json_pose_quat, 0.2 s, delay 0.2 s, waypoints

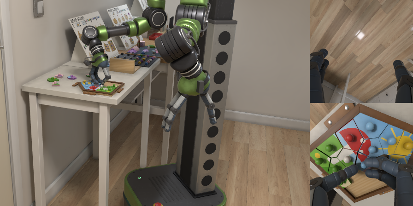R 380 -125 23, -3 6 -100, 42 -91 -6, 11, tips 0 -14 130, 12 14 131, -12 14 131. L 341 703 170, 0 0 -100, -100 0 0, 126, tips 0 75 145, 12 -74 147, -12 -74 147. Base. Camera 831 1563 589, -38 -86 -35, -92 38 6
{"right": {"position": [0.380, -0.125, 0.023], "rotation": [0.030, -0.976, -0.216, 0.007], "gripper": 0.011, "thumb": [0.000, -0.014, 0.130], "index": [0.012, 0.014, 0.131], "middle": [-0.012, 0.014, 0.131]}, "left": {"position": [0.341, 0.703, 0.170], "rotation": [0.001, 0.707, -0.707, 0.000], "gripper": 0.126, "thumb": [0.000, 0.075, 0.145], "index": [0.012, -0.074, 0.147], "middle": [-0.012, -0.074, 0.147]}, "base": [0.000, 0.000, 0.000]}

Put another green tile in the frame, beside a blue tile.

{"right": {"position": [0.380, -0.178, 0.040], "rotation": [0.029, -0.991, -0.132, 0.005], "thumb": [0.000, -0.014, 0.129], "index": [0.012, 0.012, 0.131], "middle": [-0.012, 0.013, 0.131]}, "base": [0.001, 0.000, 0.000]}
